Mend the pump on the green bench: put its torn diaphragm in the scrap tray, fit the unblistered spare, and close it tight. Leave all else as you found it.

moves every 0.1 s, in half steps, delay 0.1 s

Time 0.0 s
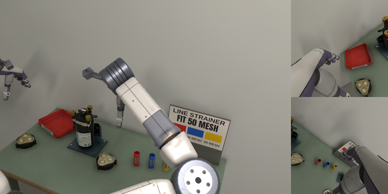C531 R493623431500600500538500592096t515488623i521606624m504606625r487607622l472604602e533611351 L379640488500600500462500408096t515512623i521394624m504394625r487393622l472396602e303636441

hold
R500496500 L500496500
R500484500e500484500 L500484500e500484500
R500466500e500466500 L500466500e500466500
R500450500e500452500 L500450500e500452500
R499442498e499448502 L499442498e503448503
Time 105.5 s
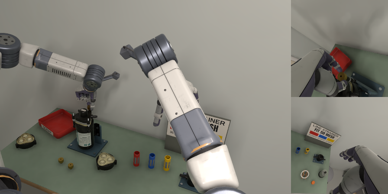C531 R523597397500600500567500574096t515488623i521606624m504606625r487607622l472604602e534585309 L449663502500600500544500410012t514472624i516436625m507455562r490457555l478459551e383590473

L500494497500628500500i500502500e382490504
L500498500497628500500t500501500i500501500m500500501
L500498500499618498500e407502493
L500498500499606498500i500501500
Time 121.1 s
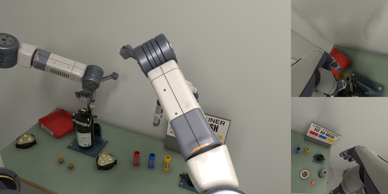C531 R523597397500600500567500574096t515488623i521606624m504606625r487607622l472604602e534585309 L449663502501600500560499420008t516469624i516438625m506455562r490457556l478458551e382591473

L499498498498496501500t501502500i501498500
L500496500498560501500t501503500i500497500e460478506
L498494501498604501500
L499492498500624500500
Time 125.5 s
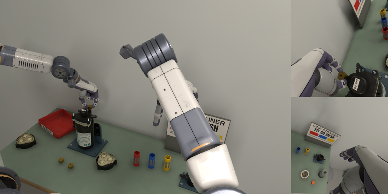C531 R523597397500600500567500574096t515488623i521606624m504606625r487607622l472604602e534585309 L449663502500600499412499453007t514469624i517438625m507455563r490457556l478458551e350592473

L502502499500418500500e535488504
L502500499501408502500
L500500500501398502500
L502502499500384503500e591496506
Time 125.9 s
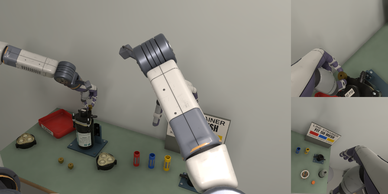C531 R523597397500600500567500574096t515488623i521606624m504606625r487607622l472604602e534585309 L449663502501600499451500413007t514469624i517438625m507455563r490457556l478458551e355589473

L502502499500372503500t505483494
L502500499500368503500e623502496
L500500500500368503500
L500502500500368503500
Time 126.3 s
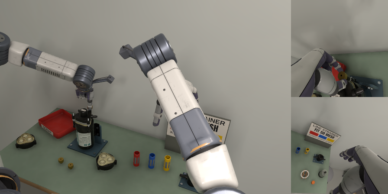C531 R523596397500600500567500574096t515488623i521606624m504606625r487607622l472604602e534585309 L449663502502600499533499406007t516469624i517438625m507455563r490457556l478458551e374589474

L500500497500388503500e593522482
L500498497500436503500
L502494499
L500490500
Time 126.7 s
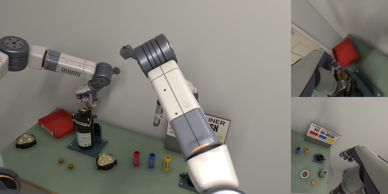C531 R523597397500600500567500574096t515488623i521606624m504606625r487607622l472604602e534585309 L448663502501600500581499442007t516469624i517438625m507455563r490457556l478458551e390592471

L500484500
L502478499
L502478499
hold
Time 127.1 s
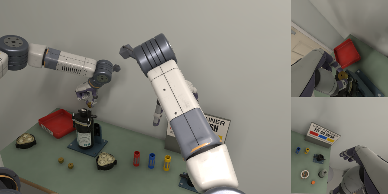C531 R523597397500600500567500574096t515488623i521606624m504606625r487607622l472604602e534585309 L449659501501600500581499442007t517469624i517438625m507455563r490457556l478458551e391591471

hold
hold
L500482500
L496462498500502500500
L478442484500514500500
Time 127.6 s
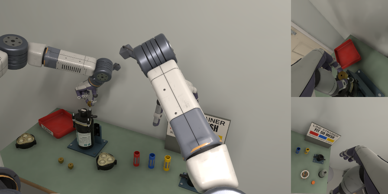C531 R523597397500600500567500574096t515488623i521606624m504606625r487607622l472604602e534585309 L449658501500600500581500442007t517469624i517438625m507455563r490457556l478458551e391590471

L454442467500532500500e426446507
L426460452500554500500e391442507
L408486441500572500500e360460504
L398518433498586501500e338498501
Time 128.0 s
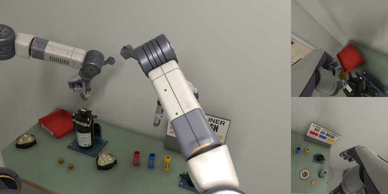C531 R523597397500600500567500574096t515488623i521606624m504606625r487607622l472604602e534585309 L441647496500600500569500427007t517469624i517438625m507455563r490457556l478458551e378581472

L398542430498594501500e331532491
L410572437498598501500e333554480
L429594445499598498500e351570467
L450616457497598500500e370582460
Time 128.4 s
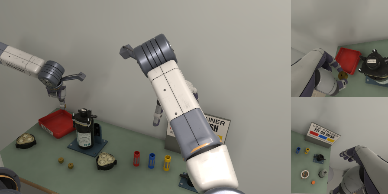C531 R523597397500600500567500574096t515488623i521606624m504606625r487607622l472604602e534585309 L422654484500600500514500401007t517469624i517438625m507455563r490457556l478458551e346585471

L463626470500598500500e390580456
Re500498500 L474632481500596500500e415568458
L478630486500592500500e443550465
L481620491500574500500e469536481
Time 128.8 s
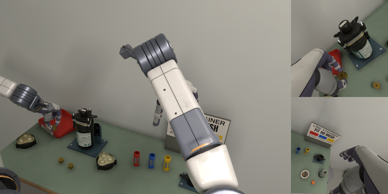C531 R523596397500600500567500574096t515488623i521606624m504606625r487607622l472604602e534585309 L414678477499600500450499413007t517469624i517438625m507455563r490457556l478458551e324599463

L486604495500550497500e498528497
L493592497499526498500e517524510
L499584498e532528517
L502568499e531528515
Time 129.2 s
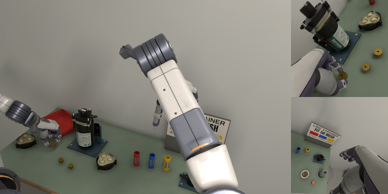C531 R523597397500600500567500574096t515488623i521606624m504606625r487607622l472604602e534585309 L411699475500600500421500438007t517469624i517438625m507455563r490457556l478458551e322606461

L500548500t503485495i501516494e525520511
L498526501502498499500t501493498i500507498
L500510500502496499500t499500500i501500500
Lt499502500i501497500
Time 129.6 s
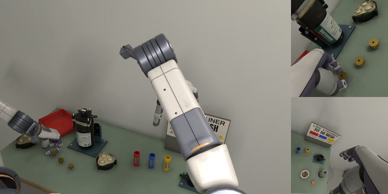C531 R523597397500600500567500574096t515488623i521606624m504606625r487607622l472604602e534585309 L411709475500600500421500439008t518470624i516439625m507455563r490457556l478458551e326610464

Lt500502500i501497500
Lt500502500i500498500
hold
hold
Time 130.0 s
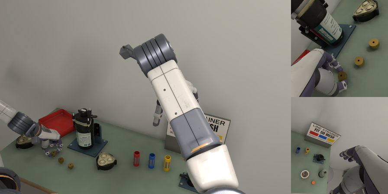C531 R523597397500600500567500574096t515488623i521606624m504606625r487607622l472604602e534585309 L411710475500600500422500438012t517472624i517435625m507455563r490457556l478458551e326610464

L500488500
L500476500t499501500i499499500m500501504r500502504l500502502
L500460500i499498500m500502507l501502503
L500452500t499501500i499498500m500502507r500502507l501502506
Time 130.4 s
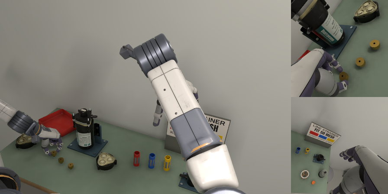C531 R523597397500600500567500574096t515488623i521606624m504606625r487607622l472604602e534585309 L411708475500600500422500438013t517473624i517435625m507456564r490458557l478459552e325609463

L500454500i499498500m500500506
L500466500t499501500m500499504r500500504
L500482500m500500502r500500502l500500502
Lm499500502r500500502l500500502
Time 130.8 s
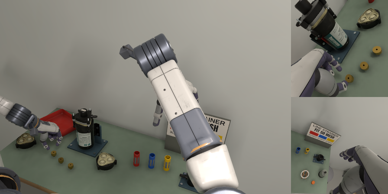C531 R523597397500600500567500574096t515488623i521606624m504606625r487607622l472604602e534585309 L411699475500600500422500438015t516474624i516432625m507457572r490459564l479461557e322606461

L500500500
Lm500499501
hold
Lt500501501i500498501m500500501
Lt500509502i500489502m499499510
Lt500522502i501478502m498491532
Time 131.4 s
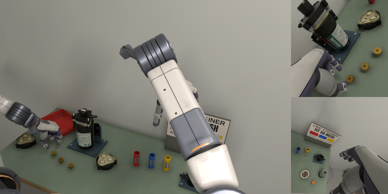C531 R523597397500600500567500574096t515488623i521606624m504606625r487607622l472604602e534585309 L411698475500600500422500438017t515476625i515430626m506457575r490459566l479461559e321606461

Lt500531499i504471499m498463546
Lt500527497i507476497m498441537
Lt500516497i507486497m502456517
Lt500507498m503474501
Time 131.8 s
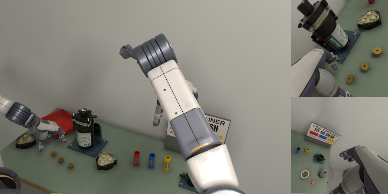C531 R523597397500600500567500574096t515488623i521606624m504606625r487607622l472604602e534585309 L411699475500600500422500438089t515508624i521398625m504410626r490459566l479461559e321606461

Lm502489499
hold
hold
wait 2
L500480500
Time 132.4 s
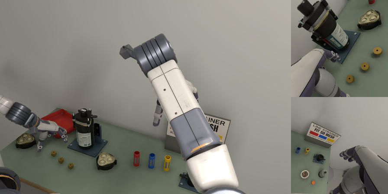C531 R523597397500600500567500574096t515488623i521606624m504606625r487607622l472604602e534585309 L411699475500600500422500438096t515512623i524395624m506394625r490459566l479461559e321606461

L501458502500498500500t500489501i500507501m500506500
L505426504500492500500t500483501i500515501m500512500
L511402505500484500500t500485501i500514501m500512500
L517378507500478500500t500487500i500512500m500512500
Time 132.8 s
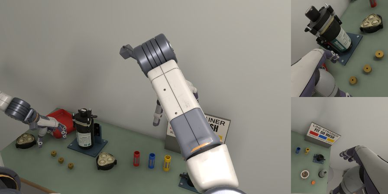C531 R523597397500600500567500574096t515488623i521606624m504606625r487607622l472604602e534585309 L411693475500600500422500437092t515506624i524400625m506397625r490459566l479461559e318604459

L520370510498474501500t500487500i500511500m500512500
Re500500500 L531368515498474501500t500494500i500511500m500512500e515470511
L545374522500474500500t500496500i500504500m500511500
L572398535501474502500t500497500i500504500m500505500
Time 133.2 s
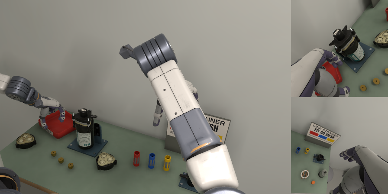C531 R523597397500600500567500574096t515488623i521606624m504606625r487607622l472604602e534585309 L415666477500600499435500424054t515487624i524419626m506416625r490459566l479461559e317600459

L594428545500474500500t500501500i500501500m500500499
L608468551500474500500t500495499i500505499m500502499e624466556
L602498550500478500500t500498500i500501500m500502500e618474544
L580514539500482500500t500493500i500504500m500504500
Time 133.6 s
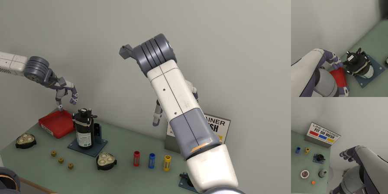C531 R523597397500600500567500574096t515488623i521606624m504606625r487607622l472604602e534585309 L432651485500600499449500414048t515485624i524423625m506421625r490459566l479461559e335593468

L554514527500488500500t500501500i500499500m500500501
L527510513
hold
Lt500501500
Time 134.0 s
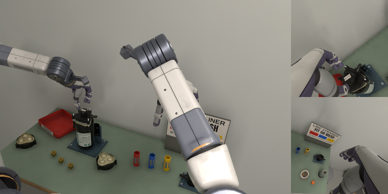C531 R523597397500600500567500574096t515488623i521606624m504606625r487607622l472604602e534585309 L444653491500600499457499410045t515483624i524424625m506423625r490459566l479461559e350591473

hold
hold
L500512500
L499524498503500500500
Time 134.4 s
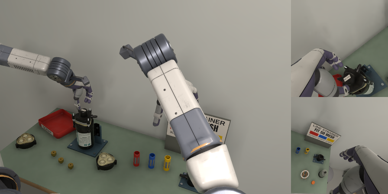C531 R523597397500600500567500574096t515488623i521606624m504606625r487607622l472604602e534585309 L444654491500600499457499410046t515484624i524423625m506423626r490459566l479461559e350591473

L499536498
L500538500
L500536500
L500530500
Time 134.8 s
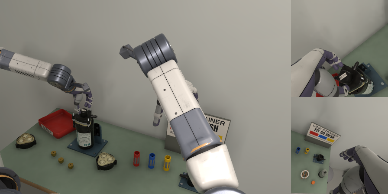C531 R523597397500600500567500574096t515488623i521606624m504606625r487607622l472604602e534585309 L444660491500600501457500410046t515484624i524423625m506423626r490459566l479461559e351594473

L500520500
hold
hold
Lt500495500i500504500m500506499
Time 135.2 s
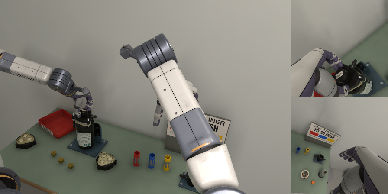C531 R523597397500600500567500574096t515488623i521606624m504606625r487607622l472604602e534585309 L444664491500600501457500410046t515484624i524423625m506423626r490459566l479461559e352596473

hold
Li500505500m500505500
Lt500497500i500504500m500504500
Lt500497500i500504500m500504500
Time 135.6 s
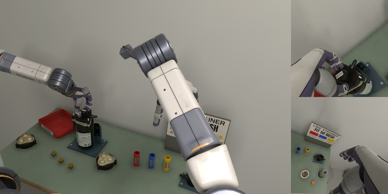C531 R523597397500600500567500574096t515488623i521606624m504606625r487607622l472604602e534585309 L444664491500600501457500410036t515479624i524428625m506429625r490459566l479461559e352595473

Lt500497500i500504500m500505500
Lt500497500i500504500m500504500
Lt500496500i500504500m500499500
Lt500497500i500501500m500502500
Lt501489498i499504499m500506498r500500498l500500498
Lt501482495i499509497m500511496r500500497
